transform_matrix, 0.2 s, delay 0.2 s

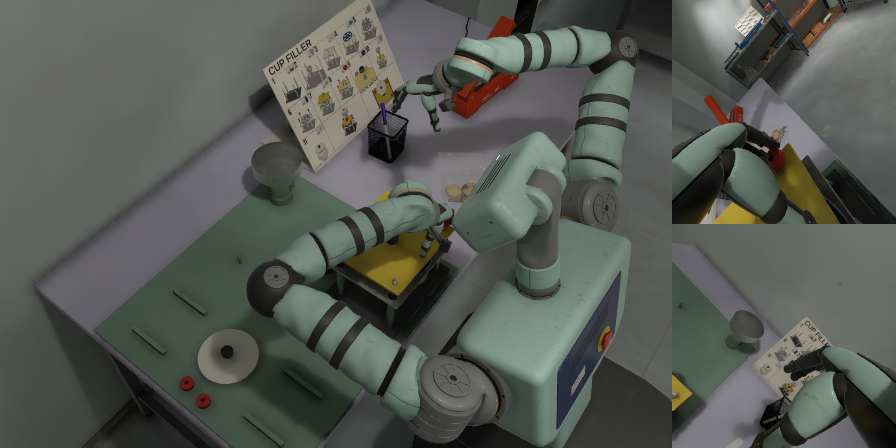R 475 -241 1095, 0 0 -100, 100 0 0, 81, tips 13 -10 103, 18 89 104, 3 90 105. L 326 -117 941, 0 0 -100, 0 100 0, 63, tips 13 11 103, 13 -93 102, 6 -37 62. Base. Camera -29 643 1993, 40 -49 -78, -78 -62 -1
right matrix: 0.000 1.000 -0.002 0.475 1.000 0.000 0.002 -0.241 0.002 -0.002 -1.000 1.095; gripper: 0.081; thumb: 0.013 -0.010 0.103; index: 0.018 0.089 0.104; middle: 0.003 0.090 0.105
left matrix: -1.000 -0.003 0.000 0.326 -0.003 1.000 -0.004 -0.117 0.000 -0.004 -1.000 0.941; gripper: 0.063; thumb: 0.013 0.011 0.103; index: 0.013 -0.093 0.102; middle: 0.006 -0.037 0.062
base: 0.000 0.000 0.000

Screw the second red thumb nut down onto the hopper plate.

right matrix: 0.000 1.000 -0.003 0.475 1.000 0.000 0.001 -0.239 0.001 -0.003 -1.000 1.096
left matrix: -1.000 -0.002 -0.002 0.335 -0.002 1.000 -0.002 -0.092 0.002 -0.002 -1.000 0.941; gripper: 0.060; thumb: 0.013 0.010 0.103; index: 0.013 -0.087 0.104
